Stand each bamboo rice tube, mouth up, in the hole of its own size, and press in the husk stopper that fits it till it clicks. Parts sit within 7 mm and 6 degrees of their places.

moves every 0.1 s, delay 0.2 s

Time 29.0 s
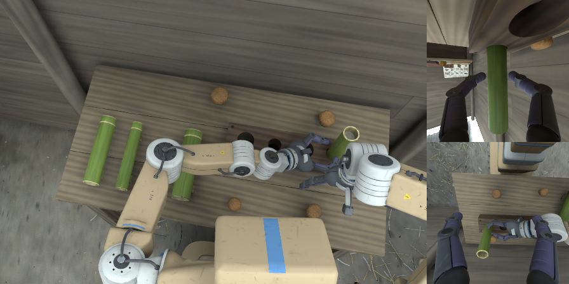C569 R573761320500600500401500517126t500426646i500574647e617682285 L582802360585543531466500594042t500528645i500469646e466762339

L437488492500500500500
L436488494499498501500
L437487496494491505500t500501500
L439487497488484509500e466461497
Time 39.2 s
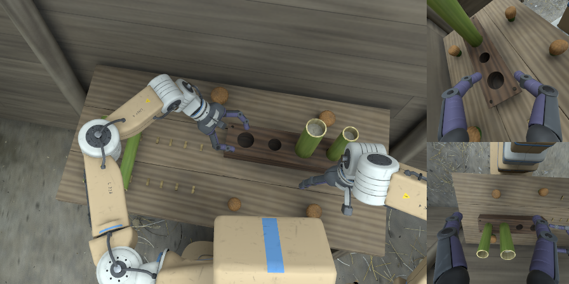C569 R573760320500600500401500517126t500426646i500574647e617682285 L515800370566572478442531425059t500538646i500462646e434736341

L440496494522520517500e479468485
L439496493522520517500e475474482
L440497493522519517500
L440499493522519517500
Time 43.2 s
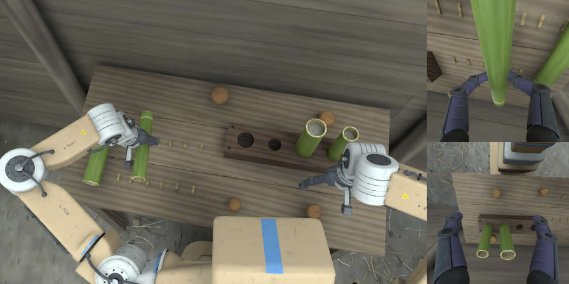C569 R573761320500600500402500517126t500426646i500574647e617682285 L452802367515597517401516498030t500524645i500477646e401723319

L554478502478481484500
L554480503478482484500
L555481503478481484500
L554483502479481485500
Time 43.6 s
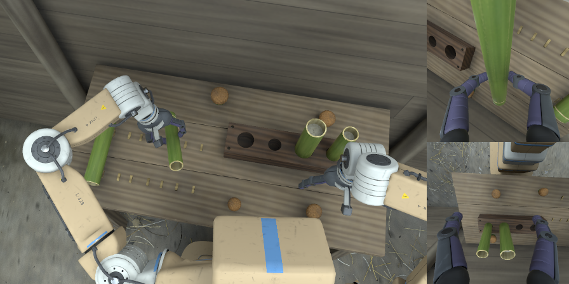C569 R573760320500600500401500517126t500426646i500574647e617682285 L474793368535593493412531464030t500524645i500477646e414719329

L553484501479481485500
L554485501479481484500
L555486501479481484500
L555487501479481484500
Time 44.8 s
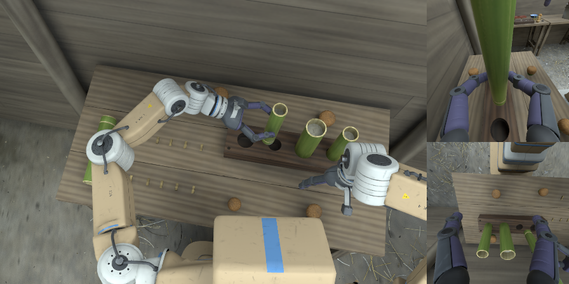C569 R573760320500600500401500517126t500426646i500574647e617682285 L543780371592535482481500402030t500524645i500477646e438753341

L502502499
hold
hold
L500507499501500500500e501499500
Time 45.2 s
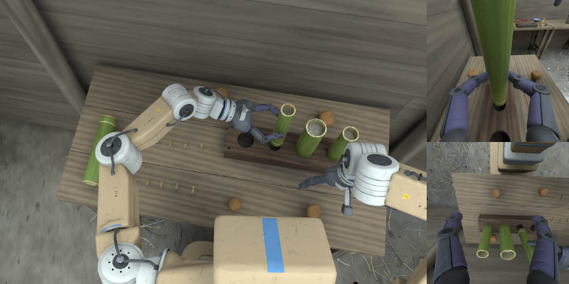C569 R573760320500600500401500517126t500426646i500574647e617682285 L547784371593534484483499401030t500524645i500477646e442757341

L499515498501500501500
L499517498501500501500
L499515499
L500514499
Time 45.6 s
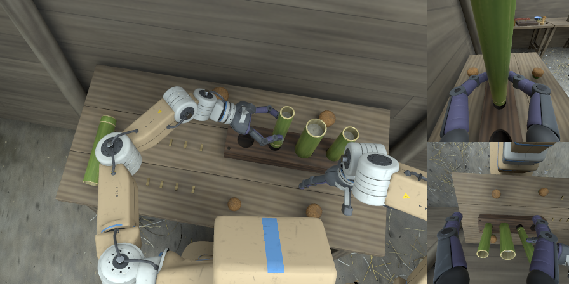C569 R573760320500600500401500517126t500426646i500574647e617682285 L547788371592535484483500401030t500524645i500477646e442757341

L500515498
L500518498
L499521499
L499521499
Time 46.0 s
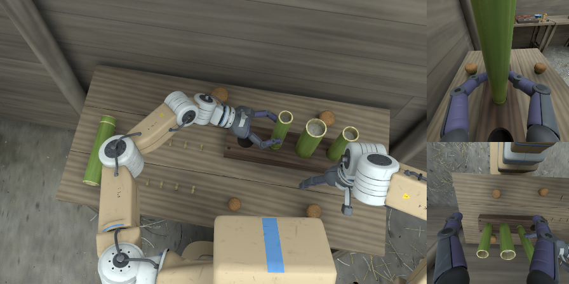C569 R573760320500600500401500517126t500426646i500574647e617682285 L547795371592535484483500401030t500524645i500477646e443760340

L500516498
L500509498
hold
hold
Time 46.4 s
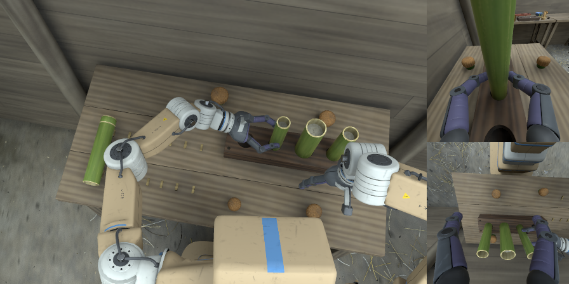C569 R573760320500600500401500517126t500426646i500574647e617682285 L547803371592535484483500401030t500524645i500477646e445764339

hold
L499500499t500476490i500536483
L497500499t500492497i500513496
L489498500t500501500i500499500
L478496501501500501500t500503500i500497500
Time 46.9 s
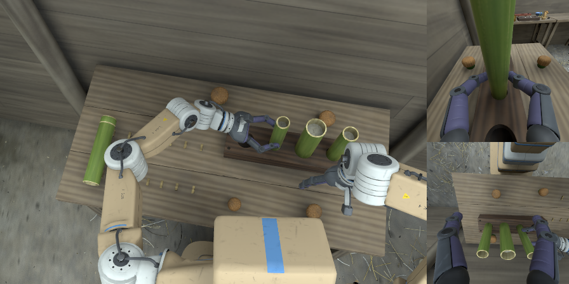C569 R573760320500600500401500517126t500426646i500574647e617682285 L546803371593535484483501401031t500524645i500477646e446764339

L460494503503502502500t500504500i500496500
L447491503506505504500t500517500i500483500
L440491501512511508500t500516501i500482500
L438492499517516513500t500512501i500486500
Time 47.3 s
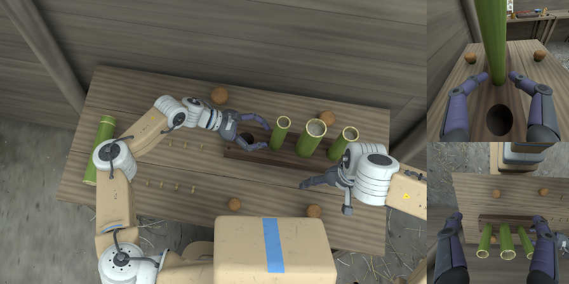C569 R573760320500600500401500517126t500426646i500574647e617682285 L535802373592537484482503402039t500529645i500473646e439763338

L440493498520519515500e486451504
L440493498522520516500t500502500e488450501
L440493497522520516500
L440493496521519516500
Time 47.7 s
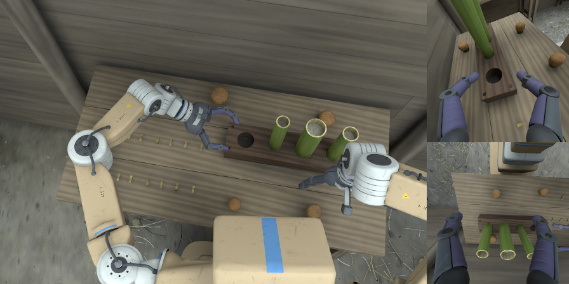C569 R573760320500600500401500517126t500426646i500574647e617682285 L509800373579557477459522412070t500544646i500457646e428748339

L440494495522520517500
L439494495522520517500
L441495495521520517500
L440495495522520517500
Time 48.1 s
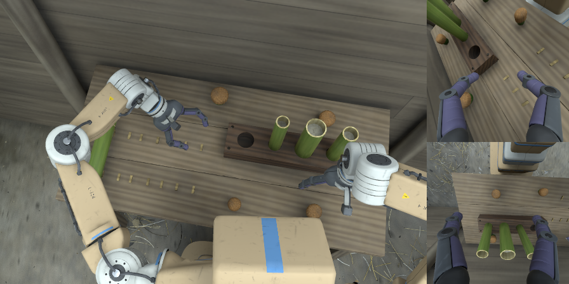C569 R573760320500600500401500517126t500426646i500574647e617682285 L484799372558579480431534436071t500544646i500456646e420731336

L440496495522519517500e477477478
L439497494522519517500
L439497494522520517500
L441499495522519517500
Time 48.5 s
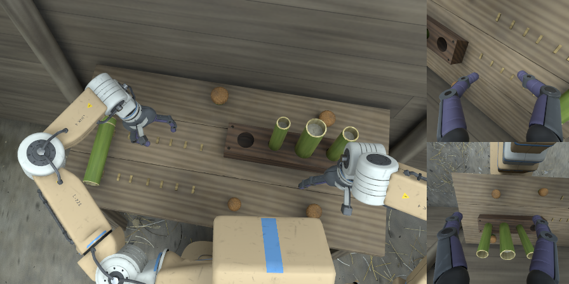C569 R573760320500600500401500517126t500426646i500574647e617682285 L458798371534594495411531468071t500544646i500456646e410721327

L440501496522519517500
L440504495521519517500
L442509496518516514500
L449513497513511510500
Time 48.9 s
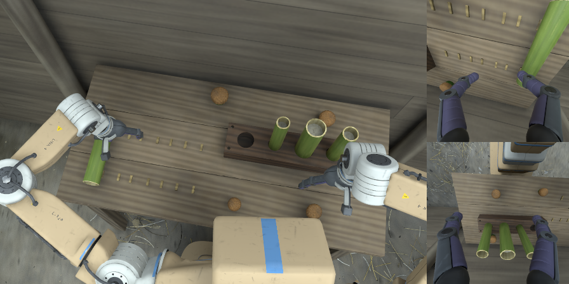C569 R573760320500600500401500517126t500426646i500574647e617682285 L432799370515597519401515502072t500544646i500456646e396721313

L464517499508506506500
L481517500
L493510500501500502500
hold
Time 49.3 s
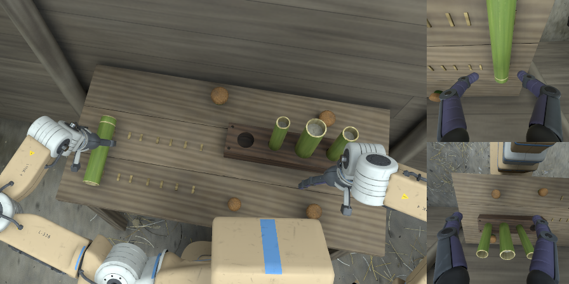C569 R572760320500600500401500517126t500426646i500574647e617682285 L414806369507594533402502517072t500544646i500456646e386731299

hold
hold
hold
hold
hold
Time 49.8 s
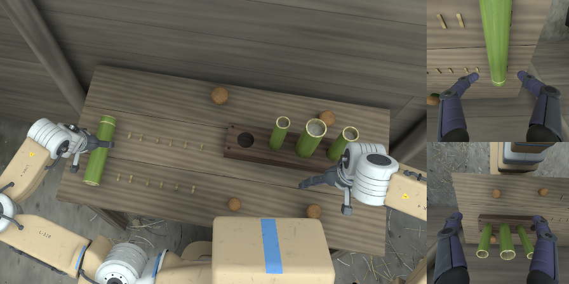C569 R573760320500600500401500517126t500426646i500574647e617682285 L413807369506594534401500517072t500544646i500456646e386733298

hold
L501508499t500495500i500505500
L501519500e501507505
L500525500t500495500i500505500
L501526500t500495500i500505500
L501522500t500495500i500505500
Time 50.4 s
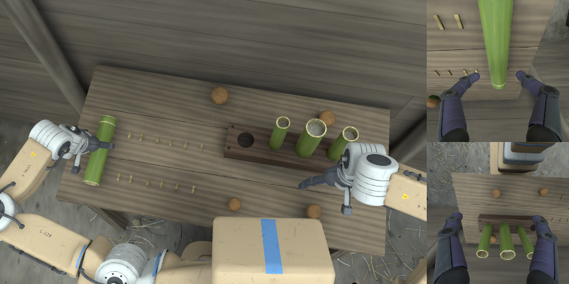C569 R573760320500600500401500517126t500426646i500574647e617682285 L413811370506594534401500517065t500541646i500459646e386734299

L501519500t500495500i500505500
L501513499t500495500i500505500
L500507499t500495500i500505500
L500503499t500499500i500505500
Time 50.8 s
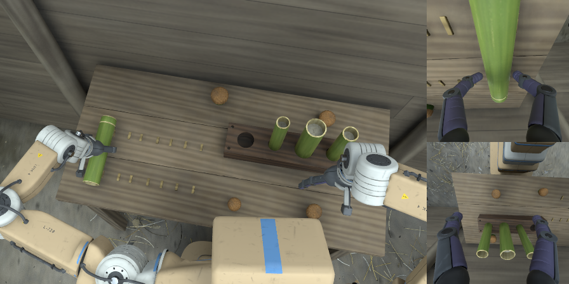C569 R573760320500600500401500517126t500426646i500574647e617682285 L413822370506594533401500517054t500535646i500465646e387736301

Lt500501500i500505500
L501498499t500493499i500509499
Lt500479494i500527491
Lt500468488i500542480
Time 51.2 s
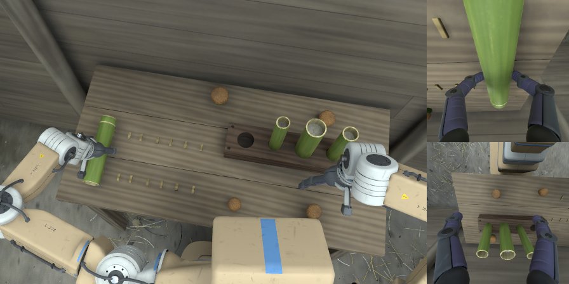C569 R573760320500600500401500517126t500426646i500574647e617682285 L413825370506594534401500517047t500533646i500469647e387737302

Lt500466486i500546476
L501496499t500466486i500547476
L501492499
L501483499
L503474499
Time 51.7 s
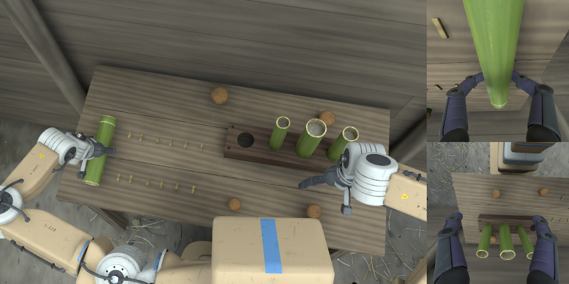C569 R573760320500600500401500517126t500426646i500574647e617682285 L413825370506594534401500517042t500530645i500471646e387737302

L512462499497498498500
L525453500494495496500
L537454502488489492500
L545462503482485488500
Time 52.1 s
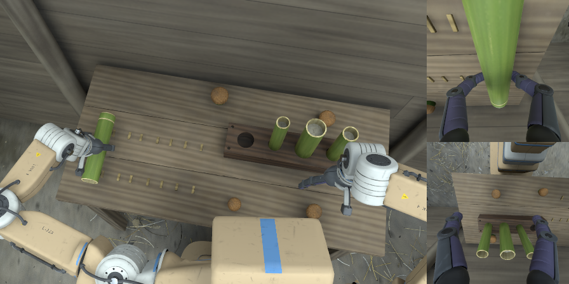C569 R572760320500600500401500517126t500426646i500574647e617682285 L414815370507594532401502516042t500529645i500471646e387735301

L552468504478482485500
L553473503478481484500e536475537
L554475502478481484500e537479533
L553477502479481485500e537484529
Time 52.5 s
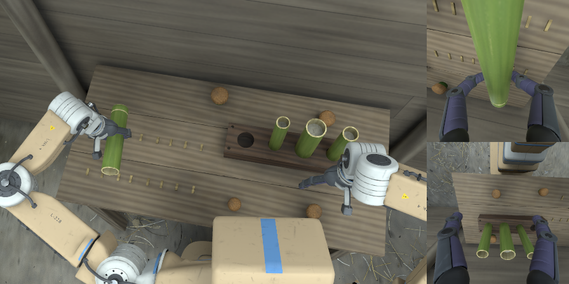C569 R573760320500600500402500517126t500426646i500574647e617682285 L432800371517598513402518495042t500530645i500471646e396725315

L554481502478481485500e536492527
L556481503478481484500e533501525
L555483503479481484500e528507521
L554485501479481484500e522511516
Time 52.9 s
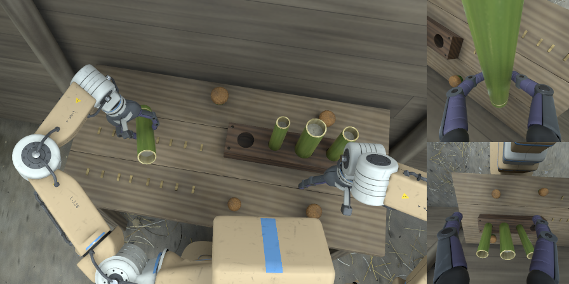C569 R573760320500600500401500517126t500426646i500574647e617682285 L454791372538592490414531460042t500530645i500471646e411718327

L554485501479481484500e516518514
L555486501479481484500e512525512
L555488500479481484500
L556489500478481484500
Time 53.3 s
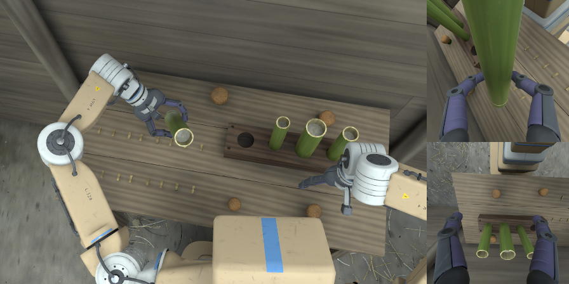C569 R573760320500600500401500517126t500426646i500574647e617682285 L478785373561576477436531430042t500530645i500471646e420722334

L556491500479481484500
L556493500480481484500
L556496500482483486500
L551500501486487489500
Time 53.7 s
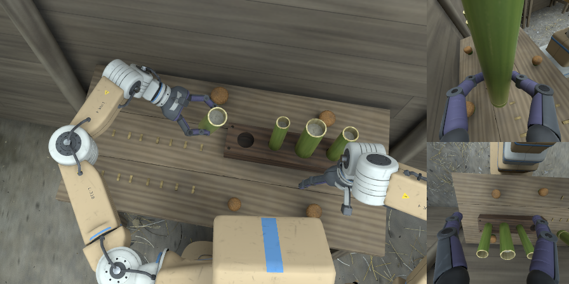C569 R573760320500600500401500517126t500426646i500574647e617682285 L501781374581553476463516409042t500529645i500471646e422737337

L539507500492492493500
L525511500
L511507499
hold
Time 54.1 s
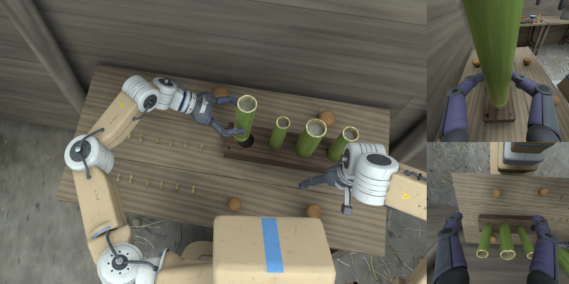C569 R573760320500600500401500517126t500426646i500574647e617682285 L522781375592535483482500402042t500529645i500471646e427753337

hold
L500498499500499500500
L500498499
hold
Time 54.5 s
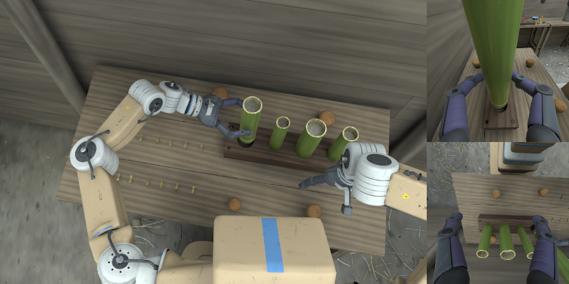C569 R573760320500600500401500517126t500426646i500574647e617682285 L524784375592535484483500402042t500529645i500471646e428755338

hold
hold
L500506498
L500514498
L500517498
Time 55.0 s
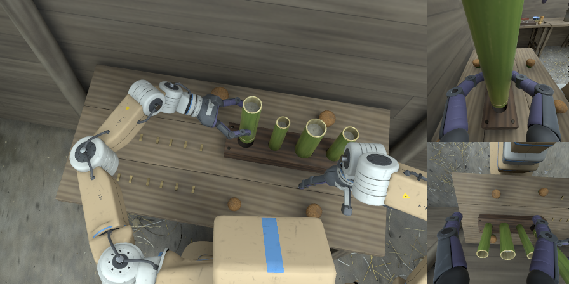C569 R573760320500600500401500517126t500426646i500574647e617682285 L524784375593535484483500401042t500529645i500471646e428755337

L500515498
L500514498
L500514499
L500517499
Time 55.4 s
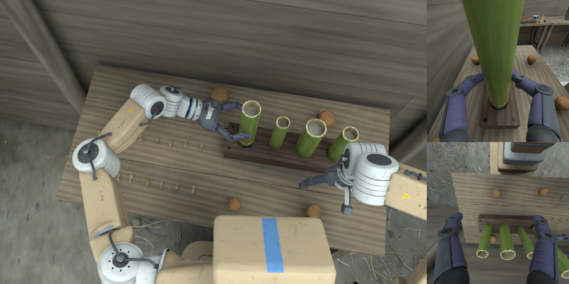C569 R573760320500600500401500517126t500426646i500574647e617682285 L524791375593534484483500401042t500529645i500471646e429758337

L500521498
L500520498
L501516499
L500509499
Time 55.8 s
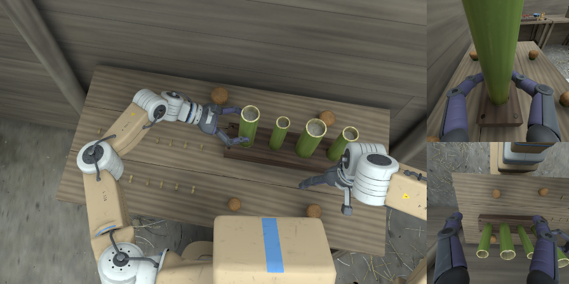C569 R573760320500600500401500517126t500426646i500574647e617682285 L524799375593535484483500401042t500529645i500471646e431761337

L500502498
hold
hold
Lt500474491i500538484
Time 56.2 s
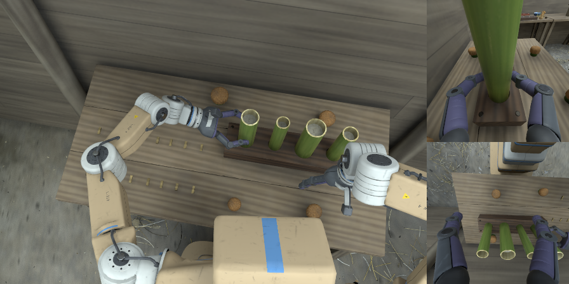C569 R573760320500600500401500517126t500426646i500574647e617682285 L524803375593534484483500401042t500529645i500470646e432763336

L497500499t500491498i500514497
L490498500t500501500i500499500
L481497502501501501500t500503500i500497500
L473496505506503505500t500505500i500496500
L472494506512506509500t500516500i500485500
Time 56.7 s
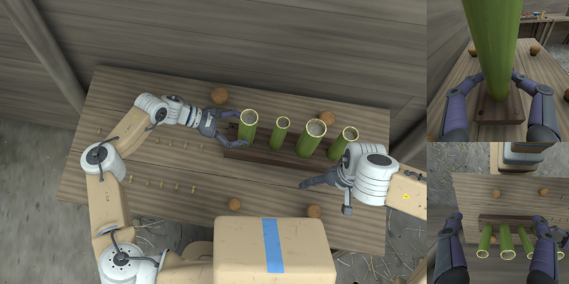C569 R573760320500600500401500517126t500426646i500574647e617682285 L523803375593534484483500401045t500531646i500469647e432763336

L477494505518510513500t500516500i500485500
L484495506522512516500t500511500
L488496506523512517500
L490497507523512517500e507466506
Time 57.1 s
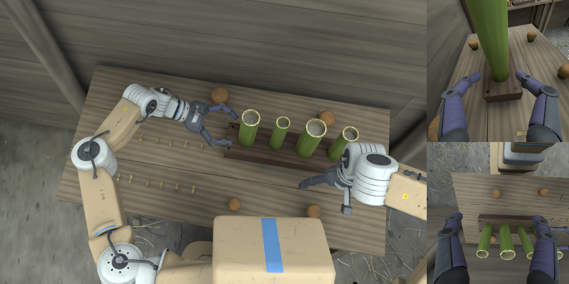C569 R573760320500600500401500517126t500426646i500574647e617682285 L512802378587547483475513404071t500545646i500457647e428754338

L491497508523512517500e509469505
L491497510524513517500i500499500
L493498510524513517500
L494500510523512517500
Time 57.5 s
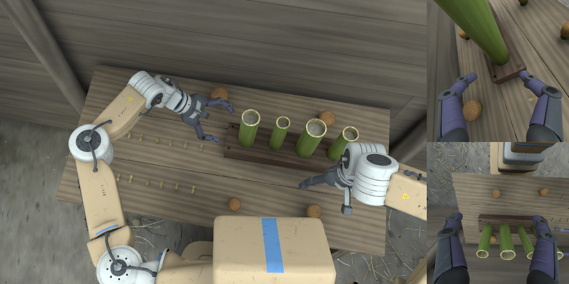C569 R573760320500600500401500517126t500426646i500574647e617682285 L507802382570571490453534419079t500548646i500453646e430741340

L496500510523512517500
L497501511523511516500
L499501512524512516500
L500501512524512517500
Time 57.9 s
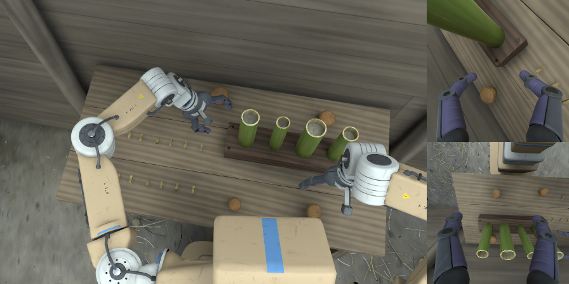C569 R573760320500600500401500517126t500426646i500574647e617682285 L503803387551586505431544443079t500548646i500452646e433732341

L500502512524512517500
L501502512523511516500e516492502
L501503512524512517500e517493502
L502503512524512517500e517497502
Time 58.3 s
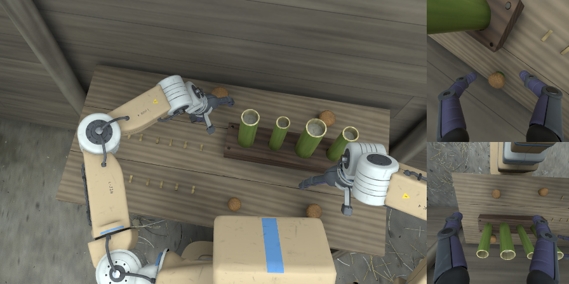C569 R573760320500600500401500517126t500426646i500574647e617682285 L502804393532590528413540472079t500548646i500452646e438728341

L503503511524512516500e518500503
L503504511523511516500
L503504512522511515500
L503505513520510514500
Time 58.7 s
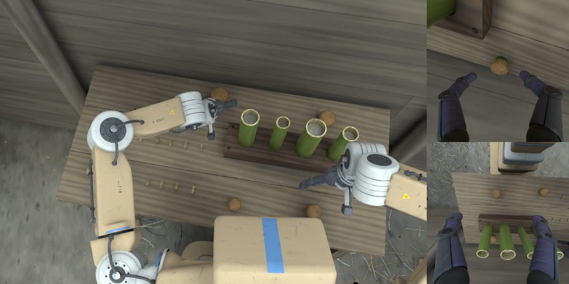C569 R573760320500600500401500517126t500426646i500574647e617682285 L503806400519582554403522499079t500548646i500452646e444726342

L503504515513506509500
L504504515507503504500
L503501509
hold
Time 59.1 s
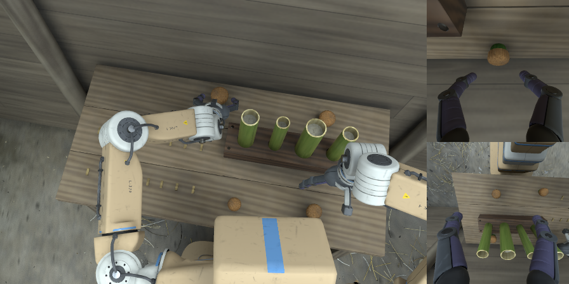C569 R573760320500600500401500517126t500426646i500574647e617682285 L504808406513569572401501516079t500548646i500452646e451728343

hold
hold
L499499499
hold
L500503501t500495500i500505500
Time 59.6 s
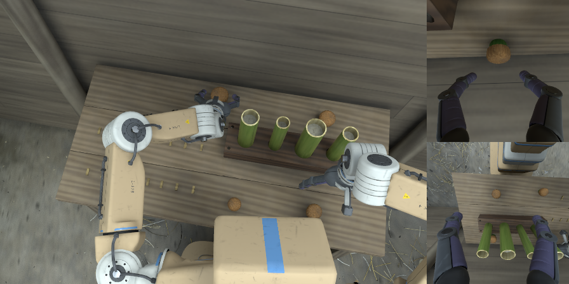C569 R573760320500600500401500517126t500426646i500574647e617682285 L505809409513567573401500517079t500548646i500452646e452730343

L500510504
L501516507i500505500
L501519508t500496500i500505500
L502519508t500496500i500505500
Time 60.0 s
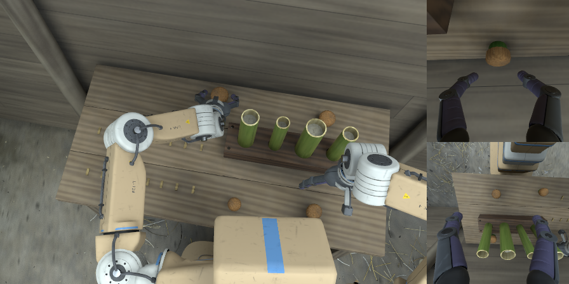C569 R573760320500600500401500517126t500426646i500574647e617682285 L505812410513567573401500517072t500544646i500456646e452731344

L501517507t500495500i500505500e505521500
L500513505t500495500i500505500
L499508503t500495500i500505500
L501503501t500495500i500505500
